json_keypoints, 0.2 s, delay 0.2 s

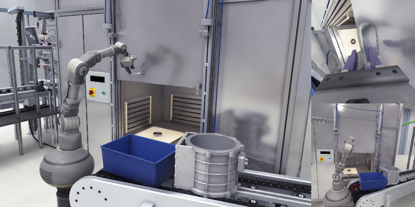R 495 -127 766, 70 18 -70, 71 0 71, 36. Camera -1010 -1351 931, 81 54 -21, 56 -83 2
{"arm": {"points": [411.2, -147.9, 849.3, 474.9, -126.8, 746.0, 514.4, -126.9, 785.3]}}

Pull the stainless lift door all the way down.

{"arm": {"points": [437.8, -140.8, 824.6, 514.4, -120.3, 733.9, 528.5, -120.2, 748.1]}}
